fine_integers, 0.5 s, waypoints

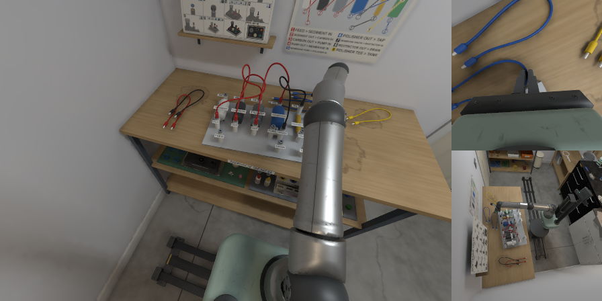R 822 -51 841, 33 -10 -94, -31 -95 -1, 5. Base. Camera 2 173 1422, 56 19 -80, 32 -95 0
82208,-5068,84119,30094,-4754,5340,495,0,0,0

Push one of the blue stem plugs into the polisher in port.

82223,-9037,92043,29618,-4028,7451,44,-4,35,1
